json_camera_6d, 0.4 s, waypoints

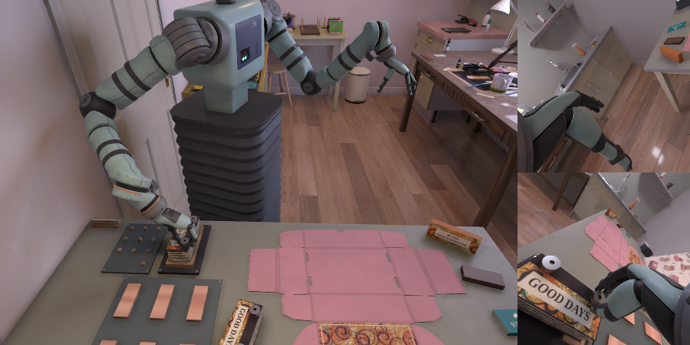R -195 181 842, 3 82 57, 98 10 -20, 15, tips 12 25 104, 20 53 105, 6 52 105. L 466 -278 1097, 2 82 57, -92 -21 34, 81, tips 13 10 103, 18 -89 104, 3 -90 105. Base. Camera 1519, -3 -82 -57
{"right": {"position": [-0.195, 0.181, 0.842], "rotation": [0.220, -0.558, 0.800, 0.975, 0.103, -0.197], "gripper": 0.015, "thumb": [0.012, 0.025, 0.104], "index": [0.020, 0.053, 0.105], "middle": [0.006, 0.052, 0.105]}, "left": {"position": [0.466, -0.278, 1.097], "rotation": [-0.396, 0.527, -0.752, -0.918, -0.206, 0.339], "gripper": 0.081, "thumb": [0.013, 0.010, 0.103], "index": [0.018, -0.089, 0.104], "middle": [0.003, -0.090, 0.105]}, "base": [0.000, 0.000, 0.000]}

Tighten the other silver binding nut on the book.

{"right": {"position": [-0.194, 0.181, 0.842], "rotation": [0.232, -0.556, 0.798, 0.972, 0.112, -0.205], "gripper": 0.021, "thumb": [0.012, 0.022, 0.104], "index": [0.021, 0.057, 0.106], "middle": [0.006, 0.056, 0.105]}, "left": {"position": [0.466, -0.277, 1.096], "rotation": [-0.396, 0.527, -0.751, -0.918, -0.206, 0.339], "gripper": 0.081, "thumb": [0.013, 0.010, 0.103], "index": [0.018, -0.089, 0.104], "middle": [0.003, -0.090, 0.105]}, "base": [0.000, 0.000, 0.000]}
